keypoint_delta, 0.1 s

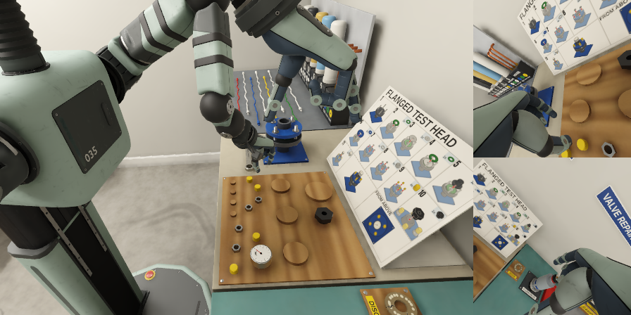R 80 146 276, -1 100 0, 99 1 -12, 61, tips 13 -11 103, 13 89 104, 5 37 62, -9 34 56. L 50 463 587, 2 100 1, -74 2 -67, 21, tips 13 -15 104, 13 -62 105, 5 -37 62, -8 -34 55. Base. Camera 573, -4 59 81, 100 6 0

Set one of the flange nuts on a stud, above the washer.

R500500500505500499496500500t500500500i500499501m500500500r500500500 L474518455500499503494500496t500499500i500499500m499500500r500500500 B500500500
